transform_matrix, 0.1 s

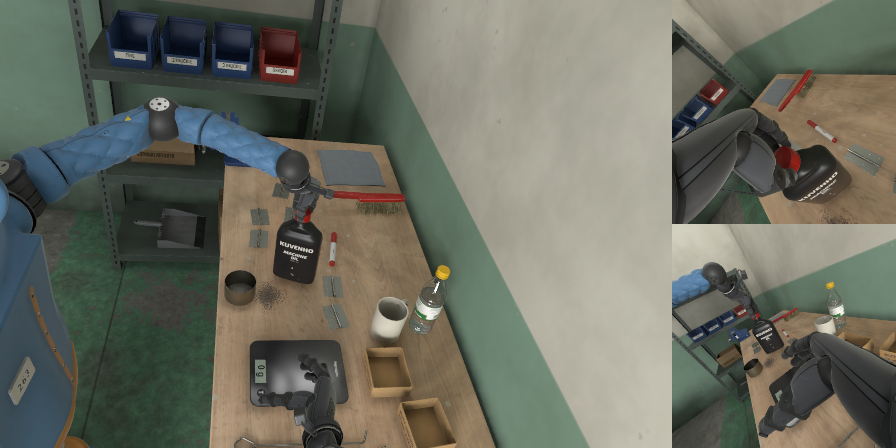R 557 -24 193, -62 63 -47, 72 70 0, 90, tips 17 -7 124, 28 100 125, 6 100 125, -17 100 121. L 624 420 233, 0 -1 -100, -41 -91 1, 30, tips 15 -24 123, 26 -69 125, 6 -71 125, -14 -63 121. Camera 441 -541 1028, 21 74 -64, 98 -13 17
right matrix: -0.330 0.716 -0.615 0.557 0.336 0.698 0.632 -0.024 0.882 0.002 -0.471 0.193; gripper: 0.090; thumb: 0.017 -0.007 0.124; index: 0.028 0.100 0.125; middle: 0.006 0.100 0.125; ring: -0.017 0.100 0.121
left matrix: 0.914 -0.406 0.000 0.624 -0.406 -0.914 -0.007 0.420 0.002 0.006 -1.000 0.233; gripper: 0.030; thumb: 0.015 -0.024 0.123; index: 0.026 -0.069 0.125; middle: 0.006 -0.071 0.125; ring: -0.014 -0.063 0.121

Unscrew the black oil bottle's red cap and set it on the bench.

right matrix: -0.330 0.716 -0.615 0.557 0.336 0.698 0.632 -0.024 0.882 0.002 -0.471 0.194; gripper: 0.091; index: 0.029 0.100 0.125; ring: -0.018 0.100 0.121
left matrix: 0.857 -0.516 -0.003 0.623 -0.516 -0.857 -0.007 0.416 0.001 0.007 -1.000 0.254; gripper: 0.016; thumb: 0.023 -0.065 0.105; index: 0.024 -0.042 0.115; middle: 0.006 -0.055 0.119
